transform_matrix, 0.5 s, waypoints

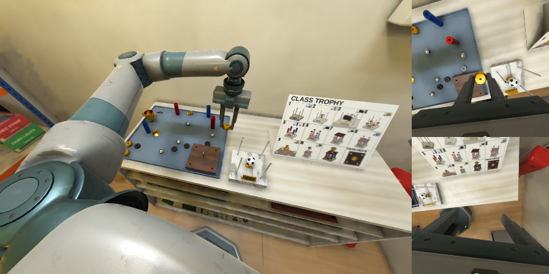R 527 -372 355, 0 0 -100, 0 -100 0, 128. L 553 157 181, 0 1 -100, 17 -99 0, 36. Head 28 49. Camera 125 35 601, 58 31 -75, 47 -88 0
right matrix: 1.000 0.000 -0.002 0.527 0.000 -1.000 0.000 -0.372 -0.002 0.000 -1.000 0.355; gripper: 0.128
left matrix: 0.986 0.169 0.004 0.553 0.169 -0.986 0.006 0.157 0.005 -0.005 -1.000 0.181; gripper: 0.036
head: 0.485 0.850

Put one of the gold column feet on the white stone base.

right matrix: 1.000 0.000 -0.002 0.527 0.000 -1.000 0.000 -0.373 -0.002 0.000 -1.000 0.355
left matrix: 0.977 0.213 0.002 0.550 0.213 -0.977 0.004 0.076 0.002 -0.004 -1.000 0.207; gripper: 0.026
